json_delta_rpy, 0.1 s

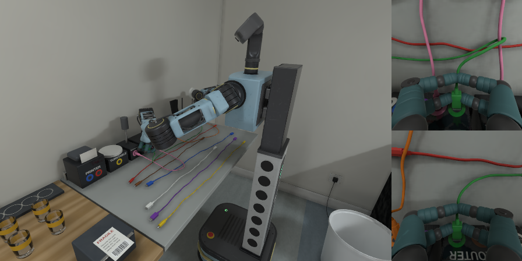R 457 -221 21, -2 0 -100, -1 100 0, 0, tips 19 -4 108, 19 6 108, -19 13 107, -19 -12 107. L 462 258 19, 1 -6 -100, 3 100 -6, 0, tips 19 5 108, 19 -5 108, -19 -13 107, -19 12 107. Base. Camera -230 947 566, 47 -79 -40, -85 -52 2

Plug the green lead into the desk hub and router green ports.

{"right": {"position": {"x": 2.0, "y": -0.1, "z": 0.2}}, "left": {"position": {"x": 2.1, "y": 0.6, "z": 0.8}}}
